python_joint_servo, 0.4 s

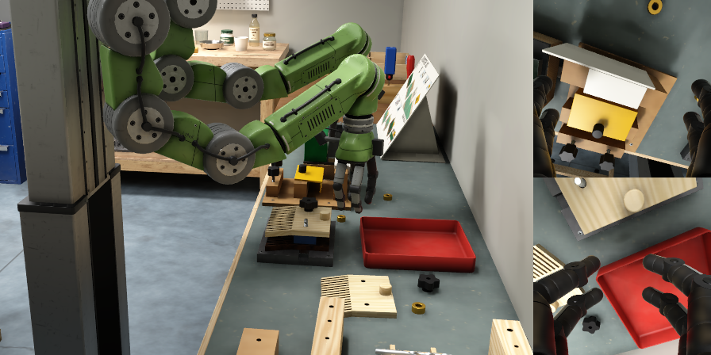R joints -32 3 48 68 104 165 67, 465 39 124, 2 0 -100, 35 94 1, 40, tips 18 -28 147, 18 28 147, -18 28 146, -18 -28 147. L joints 30 -17 83 46 61 -148 139, 443 407 144, 0 0 -100, 32 -95 0, 126, tips 18 74 147, 18 -74 147, -18 -74 147, -18 74 147. Torso joints 778. Base. Camera 444 -1295 620, -11 94 -32, 99 12 1
right.servo_j([-0.556, 0.049, 0.841, 1.191, 1.823, 2.877, 1.165])
right.gripper.move(0.040)
right.move_thumb(0.018, -0.028, 0.147)
right.move_index(0.018, 0.028, 0.147)
right.move_middle(-0.018, 0.028, 0.146)
right.move_ring(-0.018, -0.028, 0.147)
left.servo_j([0.522, -0.289, 1.453, 0.811, 1.056, -2.592, 2.433])
left.gripper.move(0.126)
left.move_thumb(0.018, 0.074, 0.147)
left.move_index(0.018, -0.074, 0.147)
left.move_middle(-0.018, -0.074, 0.147)
left.move_ring(-0.018, 0.074, 0.147)
torso.move(0.778)
base.move(0.000, 0.000, 0.000)

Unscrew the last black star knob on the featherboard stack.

right.servo_j([-0.770, -0.060, 0.960, 1.169, 1.818, 2.888, 2.027])
right.move_thumb(0.018, -0.029, 0.147)
right.move_middle(-0.018, 0.029, 0.146)
right.move_ring(-0.018, -0.028, 0.146)
left.servo_j([0.522, -0.288, 1.451, 0.812, 1.055, -2.590, 2.432])
